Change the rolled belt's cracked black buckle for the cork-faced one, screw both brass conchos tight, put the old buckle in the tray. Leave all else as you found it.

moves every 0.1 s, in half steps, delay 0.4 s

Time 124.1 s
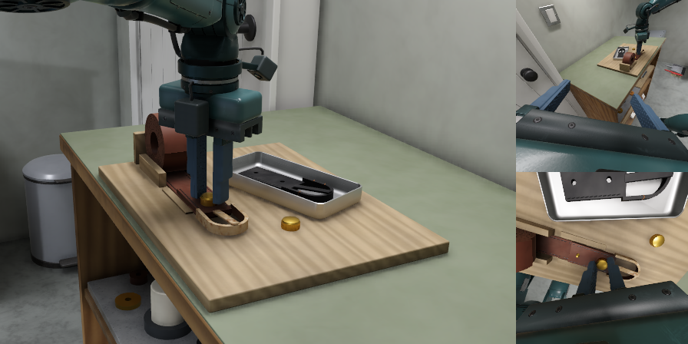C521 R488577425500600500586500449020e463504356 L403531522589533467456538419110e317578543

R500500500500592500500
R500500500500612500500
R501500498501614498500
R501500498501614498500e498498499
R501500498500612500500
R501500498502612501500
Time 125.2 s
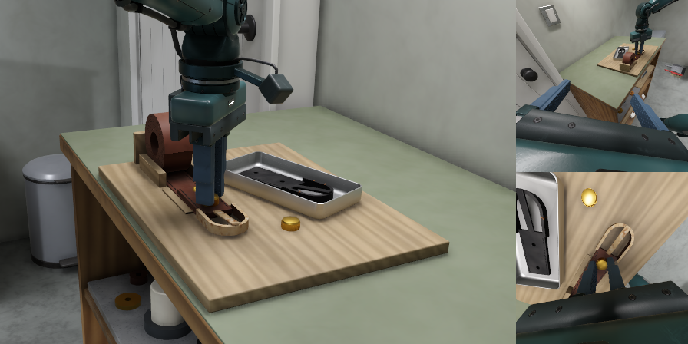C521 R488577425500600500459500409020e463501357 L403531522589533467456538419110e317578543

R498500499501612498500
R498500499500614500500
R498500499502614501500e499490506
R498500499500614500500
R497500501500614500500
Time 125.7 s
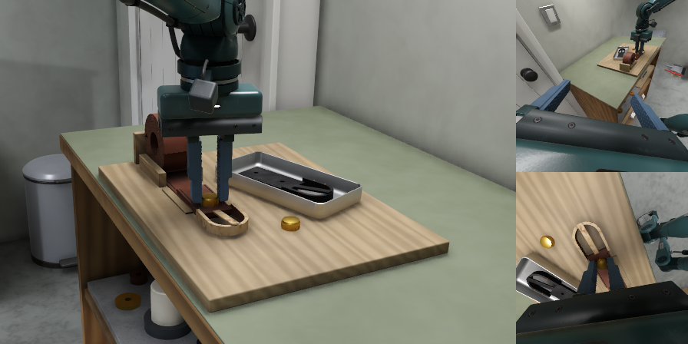C521 R488577424501600500401501487020e462499358 L403531522589533467456538419110e317578543

R497502501500612500500
R497502501500612500500e498486508
R497500501500612500500
R497500501500614500500
R497500501500612500500
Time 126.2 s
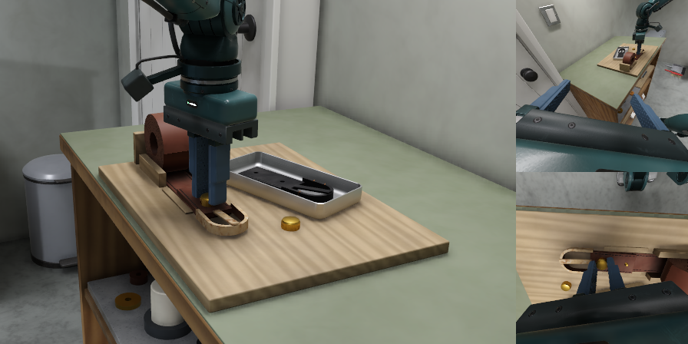C521 R488577425500600500438500579020e462495359 L403531522589533467456538419110e317578543

R497500501500612500500
R497500501500614500500
R497500501500614500500e496478516
R499500502502614501500
R499500502502612501500
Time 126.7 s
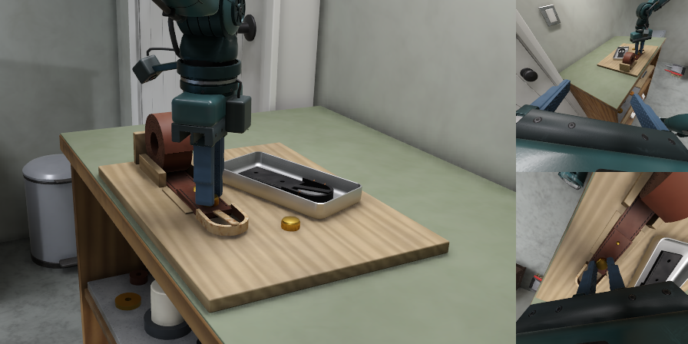C521 R488577425500600500535500594020e461490362 L403531522589533467456538419110e317578543

R499500502500606500510
R499500502500568500506
R500500500500526500500
hold
R500500500500492500500
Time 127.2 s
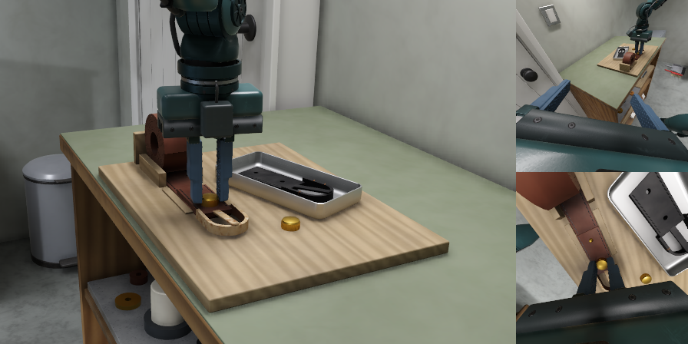C521 R488577425500600500596500529020e459483367 L403531522589533467456538419110e317578543

R500500500500452500500
R500500500500412500500
R500500500500390500500
R500500500500386500500
R500500500500386500500
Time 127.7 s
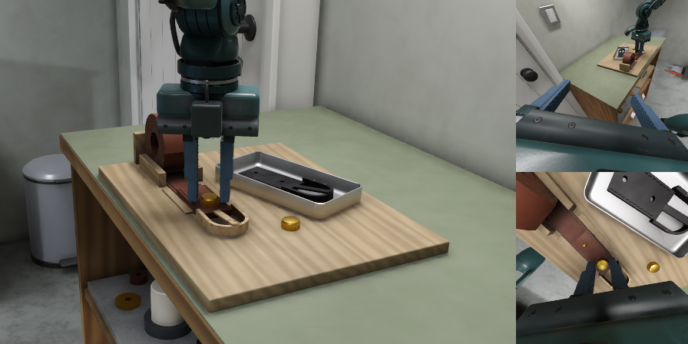C521 R488577425500600500600500504026e459481369 L403531522589533467456538419110e317578543

R500500500498386499500
R500500500497386501500
R502500501497384501500e508528486
R500500500500386500500
R500500500500386500500
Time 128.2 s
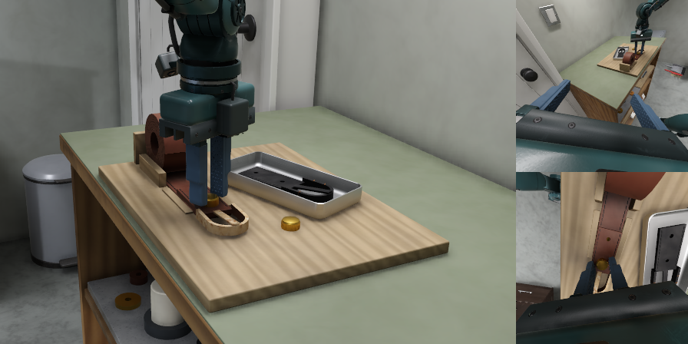C521 R488577425500600500552500585026e460487364 L403531522589533467456538419110e317578543

R500500500500384500500
R500500500499386502500
R500500500499388502500
R500500500500386500500
R500502500500384500500
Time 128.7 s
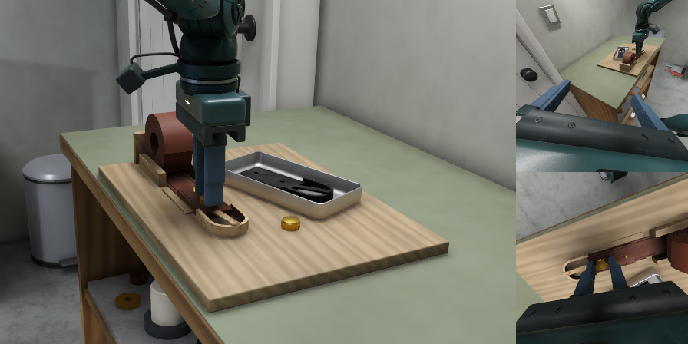C521 R488577425500600500452500588026e462494360 L403531522589533467456538419110e317578543

R500500500498384499500
R500500500498386499500e503514495
R500500500500386500500
R501500498499386502500
R500500500499386502500
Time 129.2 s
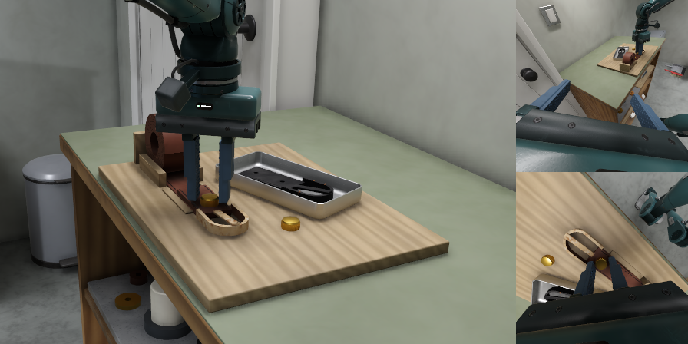C521 R488577425500600500400500504026e462497358 L403531522589533467456538419110e317578543

R500500500499384502500e504516497
R500500500500386500500
R500500500500386500500
R500500500498386499500
R500500500498386499500
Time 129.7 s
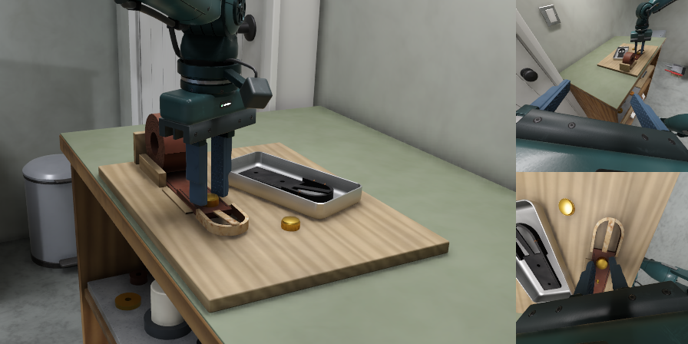C521 R488577425500600500446500416026e463500357 L403531522589533467456538419110e317578543

R500500500499394502500
R500500500499432502500
R500500500500474500500
hold
R500500500500500500484
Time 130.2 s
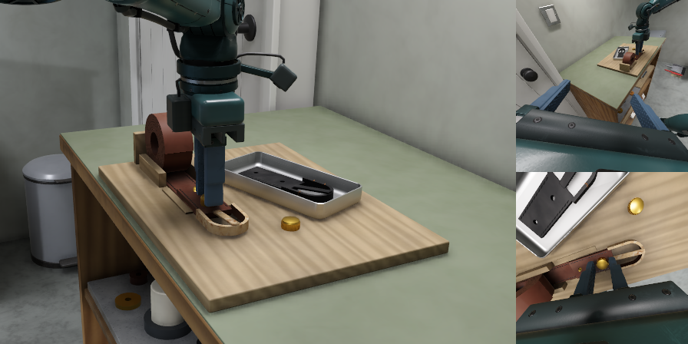C521 R488577425500600500544500410026e463503356 L403531522589533467456538419110e317578543

hold
hold
hold
hold
hold
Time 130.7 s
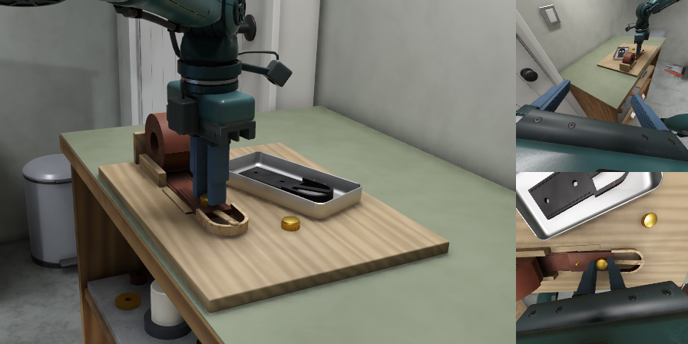C521 R488577425500600500562500421021e463503356 L403531522589533467456538419110e317578543

R500500500500544500500e501504498
R500500500501588498500
R500500500501608498500
R500500500500608500500
R500500500502610501500
R500500500503610499500
R500500500501608498500e499498502
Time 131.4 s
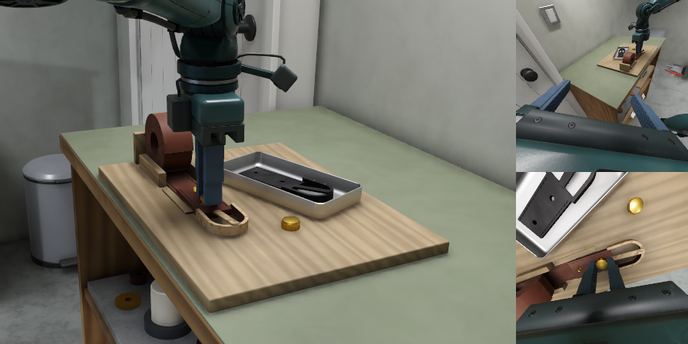C521 R488577425500600500525500403020e463503356 L403531522589533467456538419110e317578543

R500500500500610500500
R500500500500612500500
R500500500501612498500
R500500500501610498500
R500500500501610498500
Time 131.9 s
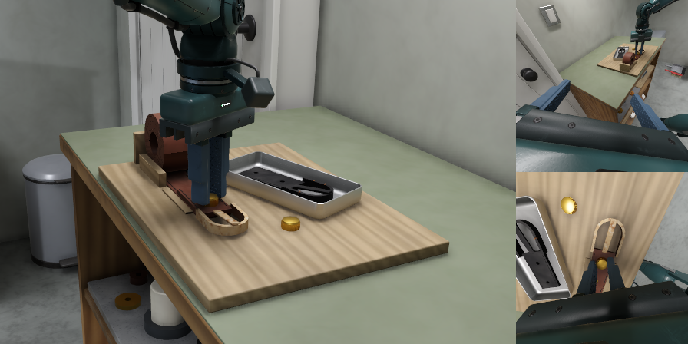C521 R488577425500600500433500426020e463501357 L403531522589533467456538419110e317578543

R500500500502608501500e499494502
R500500500502610501500
R500500500500610500500
R498500499501612498500
R498500499501610498500
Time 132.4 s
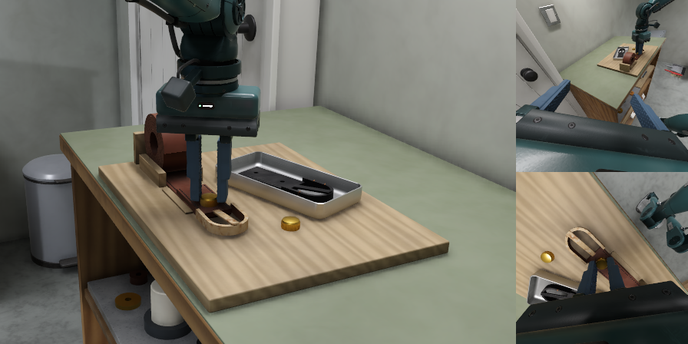C521 R488577425500600500401500517020e462497359 L403531522589533467456538419110e317578543

R498502499500610500500e498486508
R498502499499610502500
R498500499500608500500
R498500499500594500500
R498500499500582500500
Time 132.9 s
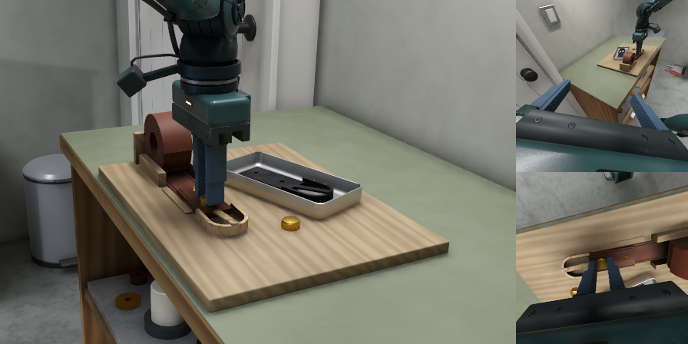C521 R488577425500600501452499588020e462494359 L403531522589533467456538419110e317578543

R498500499499574502500e500488509
R501500498500574500500
R501500498500572500500
R499500497500572500500
R499500497500574500500
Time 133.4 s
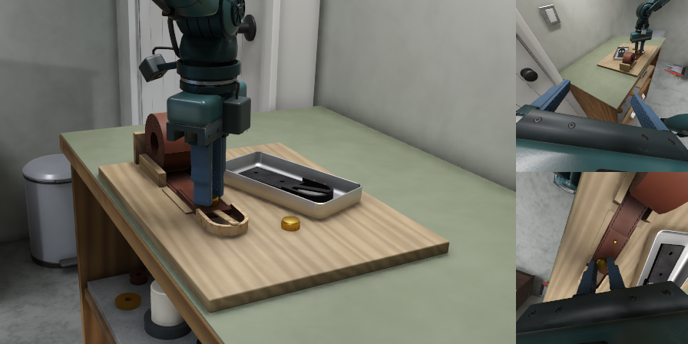C521 R488577425500600500544500590020e461490362 L403531522589533467456538419110e317578543

R499500497500570500500
R498500499499544502500
hold
hold
R498500499500502500500
